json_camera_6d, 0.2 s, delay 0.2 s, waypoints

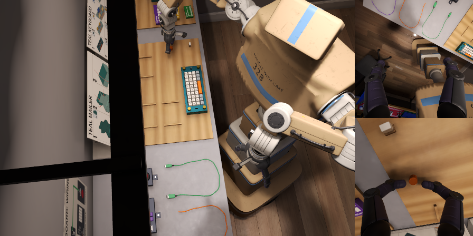R -34 -368 1945, 4 42 91, -24 89 -39, 30, tips 0 -23 130, 0 23 131. L 240 156 1198, 4 42 91, -56 -74 37, 126, tips 0 75 146, 0 -74 147. Base. Camera 1633, -3 -42 -91
{"right": {"position": [-0.034, -0.368, 1.945], "rotation": [0.969, 0.206, -0.137, -0.244, 0.886, -0.395], "gripper": 0.030, "thumb": [0.000, -0.023, 0.130], "index": [0.000, 0.023, 0.131]}, "left": {"position": [0.240, 0.156, 1.198], "rotation": [-0.829, 0.520, -0.207, -0.558, -0.745, 0.366], "gripper": 0.126, "thumb": [0.000, 0.075, 0.146], "index": [0.000, -0.074, 0.147]}, "base": [0.000, 0.000, 0.000]}

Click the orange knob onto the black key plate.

{"right": {"position": [-0.033, -0.365, 1.951], "rotation": [0.971, 0.205, -0.126, -0.238, 0.888, -0.393], "gripper": 0.030, "thumb": [0.000, -0.024, 0.130], "index": [0.000, 0.023, 0.131]}, "left": {"position": [0.241, 0.155, 1.198], "rotation": [-0.829, 0.519, -0.208, -0.558, -0.745, 0.365], "gripper": 0.126, "thumb": [0.000, 0.075, 0.146], "index": [0.000, -0.074, 0.147]}, "base": [0.000, 0.000, 0.000]}
